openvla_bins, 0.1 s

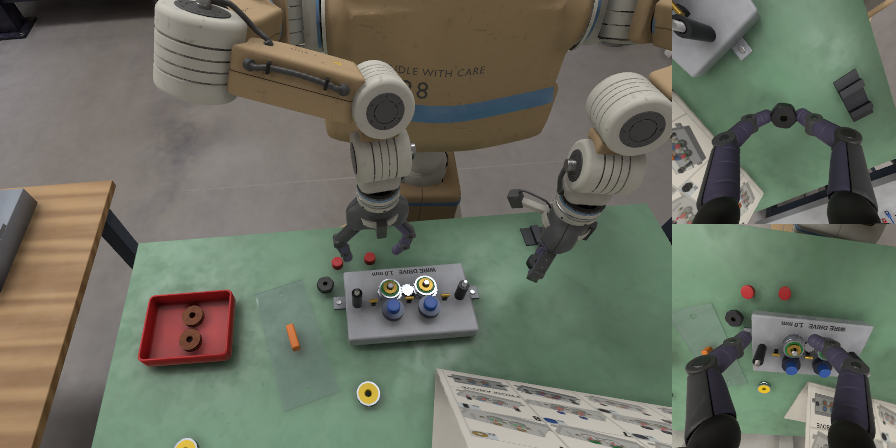R 66 46 726, 5 57 82, 99 -13 3, 66, tips 0 -47 146, 0 36 147. L 338 63 718, 5 56 82, 50 -73 47, 25, tips 0 21 146, 0 -21 147. Base. Camera 731, -5 -56 -82

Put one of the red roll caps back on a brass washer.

121 127 132 128 130 132 100 128 130 128 128 126 128 128 128 128 128 128 128 21 128 128 128 128 128 128 128 128 128
